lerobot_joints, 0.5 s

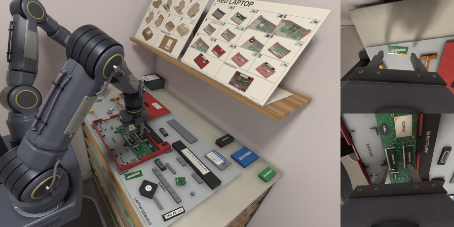R joints -22 37 5 105 -29 51 -42, 421 -48 70, 1 -1 -100, 100 -2 1, 56. L joints 20 20 -9 106 -20 46 62, 388 409 52, 0 0 -100, 98 -21 0, 77. Torso joints 458. Base. Camera 134 -632 620, 53 64 -55, 81 -58 10
{"right_j1.pos": -22.1, "right_j2.pos": 36.8, "right_j3.pos": 5.2, "right_j4.pos": 104.6, "right_j5.pos": -28.5, "right_j6.pos": 51.2, "right_j7.pos": -41.9, "right_grip.pos": 51, "left_j1.pos": 20.3, "left_j2.pos": 20.3, "left_j3.pos": -9.2, "left_j4.pos": 105.8, "left_j5.pos": -20.0, "left_j6.pos": 46.0, "left_j7.pos": 62.3, "left_grip.pos": 70, "t1.pos": 457.6, "forward.pos": 0.0, "left.pos": 0.0, "turn_left.pos": 0.0}

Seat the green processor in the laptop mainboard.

{"right_j1.pos": -16.5, "right_j2.pos": 31.5, "right_j3.pos": -2.5, "right_j4.pos": 104.8, "right_j5.pos": -31.8, "right_j6.pos": 55.1, "right_j7.pos": -39.9, "right_grip.pos": 42, "left_j1.pos": 20.2, "left_j2.pos": 20.4, "left_j3.pos": -9.2, "left_j4.pos": 105.8, "left_j5.pos": -20.0, "left_j6.pos": 46.0, "left_j7.pos": 62.4, "left_grip.pos": 70, "t1.pos": 457.6, "forward.pos": 0.2, "left.pos": 0.0, "turn_left.pos": 0.0}
